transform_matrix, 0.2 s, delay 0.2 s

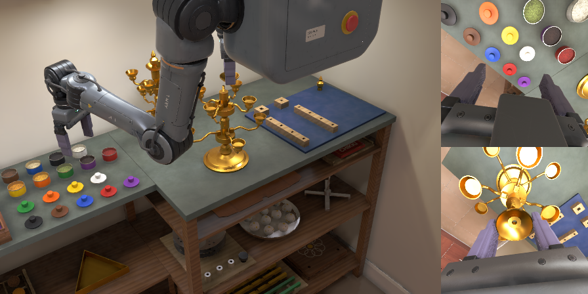R 317 -37 301, 0 0 -100, 85 -52 0, 57. L 459 400 170, 0 0 -100, 57 -82 0, 94. Base. Camera -722 682 898, 70 -45 -56, -56 -82 -3
right matrix: 0.525 0.851 -0.001 0.317 0.851 -0.525 0.000 -0.037 -0.001 -0.001 -1.000 0.301; gripper: 0.057
left matrix: 0.821 0.570 0.001 0.459 0.570 -0.821 -0.004 0.400 -0.001 0.004 -1.000 0.170; gripper: 0.094
base: 0.000 0.000 0.000

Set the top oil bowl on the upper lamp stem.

right matrix: 0.525 0.851 -0.001 0.320 0.851 -0.525 0.001 -0.034 0.000 -0.001 -1.000 0.301; gripper: 0.047
left matrix: 0.821 0.570 0.001 0.460 0.570 -0.821 -0.004 0.400 -0.001 0.004 -1.000 0.170
